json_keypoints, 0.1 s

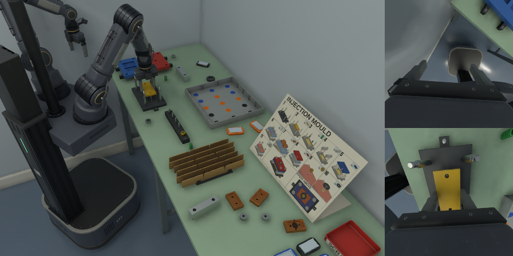R 399 -187 66, 0 0 -100, 88 -48 0, 55. L 331 260 160, 0 0 -100, 0 -100 0, 110. Base. Camera -581 -1229 1058, 59 45 -67, 60 -80 0
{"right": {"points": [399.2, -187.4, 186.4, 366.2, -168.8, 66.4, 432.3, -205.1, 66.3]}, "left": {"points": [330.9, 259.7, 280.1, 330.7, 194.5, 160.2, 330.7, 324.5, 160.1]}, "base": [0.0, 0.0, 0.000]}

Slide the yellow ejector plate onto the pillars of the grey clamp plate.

{"right": {"points": [398.8, -187.3, 181.6, 370.3, -171.1, 61.6, 427.7, -202.6, 61.6]}, "left": {"points": [330.6, 259.6, 280.1, 330.5, 194.5, 160.2, 330.5, 324.5, 160.1]}, "base": [0.0, 0.1, 0.000]}
